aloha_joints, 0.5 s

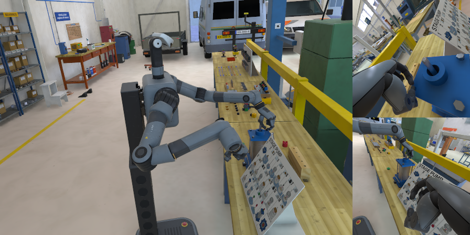R joints -36 48 41 131 100 -81 -12, 331 -382 283, -17 38 -91, 91 42 1, 11, tips 17 28 107, 26 65 108, 6 44 75, -13 40 67. L joints 55 22 -47 74 61 -57 -10, 676 -39 226, 3 -6 -100, -55 83 -7, 3, tips 18 -31 108, 25 -57 110, 6 -44 66, -13 -41 58. Torso joints 802. Base. Camera -32 -1383 933, 11 92 -38, 99 -15 -7
[0.962, 0.387, -0.814, 1.286, 1.060, -1.000, -0.168, 0.03, 0.018, -0.031, 0.108, 0.025, -0.057, 0.110, 0.006, -0.044, 0.066, -0.013, -0.041, 0.058, -0.626, 0.842, 0.709, 2.287, 1.738, -1.417, -0.214, 0.11, 0.017, 0.028, 0.107, 0.026, 0.065, 0.108, 0.006, 0.044, 0.075, -0.013, 0.040, 0.067, 0.802, 0.000, 0.000, 0.000]

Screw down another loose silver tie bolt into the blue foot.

[0.973, 0.396, -0.804, 1.303, 1.067, -1.020, -0.160, 0.12, 0.018, -0.027, 0.107, 0.026, -0.066, 0.109, 0.006, -0.044, 0.074, -0.013, -0.040, 0.066, -0.627, 0.842, 0.709, 2.288, 1.738, -1.417, -0.214, 0.11, 0.018, 0.027, 0.107, 0.025, 0.065, 0.108, 0.006, 0.044, 0.074, -0.013, 0.040, 0.067, 0.802, 0.000, 0.000, 0.000]
